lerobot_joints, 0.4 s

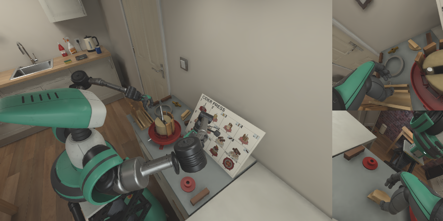R joints 118 39 -129 78 -45 98 38, 465 -253 75, 0 0 -100, -98 19 0, 44, tips 15 18 124, 24 76 125, 6 76 125, -10 40 66, -21 38 59. L joints 136 50 -123 123 70 -72 87, 496 167 164, -1 3 -100, -97 -22 0, 24, tips 15 -27 124, 24 -66 125, 7 -66 126, -10 -40 65, -21 -38 57. Torso joints 220. Base. Camera 59 -579 831, 48 60 -64, 72 -69 -11
{"right_j1.pos": 118.1, "right_j2.pos": 38.9, "right_j3.pos": -128.9, "right_j4.pos": 77.8, "right_j5.pos": -45.1, "right_j6.pos": 97.8, "right_j7.pos": 38.0, "right_grip.pos": 46, "right_thumb_x.pos": 15.0, "right_thumb_y.pos": 17.7, "right_thumb_z.pos": 124.2, "right_index_x.pos": 23.6, "right_index_y.pos": 76.5, "right_index_z.pos": 125.5, "right_middle_x.pos": 6.4, "right_middle_y.pos": 76.5, "right_middle_z.pos": 125.4, "right_ring_x.pos": -10.1, "right_ring_y.pos": 40.0, "right_ring_z.pos": 65.7, "right_little_x.pos": -21.0, "right_little_y.pos": 38.5, "right_little_z.pos": 59.2, "left_j1.pos": 136.5, "left_j2.pos": 49.9, "left_j3.pos": -122.7, "left_j4.pos": 123.3, "left_j5.pos": 70.4, "left_j6.pos": -72.2, "left_j7.pos": 87.4, "left_grip.pos": 25, "left_thumb_x.pos": 14.8, "left_thumb_y.pos": -27.2, "left_thumb_z.pos": 124.3, "left_index_x.pos": 23.6, "left_index_y.pos": -66.3, "left_index_z.pos": 125.3, "left_middle_x.pos": 6.8, "left_middle_y.pos": -66.4, "left_middle_z.pos": 125.6, "left_ring_x.pos": -9.8, "left_ring_y.pos": -40.3, "left_ring_z.pos": 64.8, "left_little_x.pos": -21.2, "left_little_y.pos": -37.8, "left_little_z.pos": 57.2, "t1.pos": 220.5, "forward.pos": 0.0, "left.pos": 0.0, "turn_left.pos": 0.0}

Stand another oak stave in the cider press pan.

{"right_j1.pos": 118.2, "right_j2.pos": 39.0, "right_j3.pos": -128.9, "right_j4.pos": 77.8, "right_j5.pos": -45.1, "right_j6.pos": 97.8, "right_j7.pos": 37.9, "right_grip.pos": 45, "right_thumb_x.pos": 15.1, "right_thumb_y.pos": 17.3, "right_thumb_z.pos": 124.1, "right_index_x.pos": 23.6, "right_index_y.pos": 76.6, "right_index_z.pos": 125.5, "right_middle_x.pos": 6.4, "right_middle_y.pos": 76.6, "right_middle_z.pos": 125.4, "right_ring_x.pos": -10.1, "right_ring_y.pos": 39.7, "right_ring_z.pos": 65.0, "right_little_x.pos": -20.6, "right_little_y.pos": 38.6, "right_little_z.pos": 59.3, "left_j1.pos": 134.3, "left_j2.pos": 84.9, "left_j3.pos": -121.5, "left_j4.pos": 131.7, "left_j5.pos": 70.0, "left_j6.pos": -63.0, "left_j7.pos": 43.6, "left_grip.pos": 25, "left_thumb_x.pos": 15.0, "left_thumb_y.pos": -28.0, "left_thumb_z.pos": 124.4, "left_index_x.pos": 23.6, "left_index_y.pos": -66.4, "left_index_z.pos": 125.3, "left_middle_x.pos": 6.8, "left_middle_y.pos": -67.0, "left_middle_z.pos": 125.5, "left_ring_x.pos": -9.9, "left_ring_y.pos": -40.3, "left_ring_z.pos": 65.8, "left_little_x.pos": -21.2, "left_little_y.pos": -38.7, "left_little_z.pos": 58.4, "t1.pos": 220.0, "forward.pos": 0.0, "left.pos": -0.3, "turn_left.pos": 0.0}
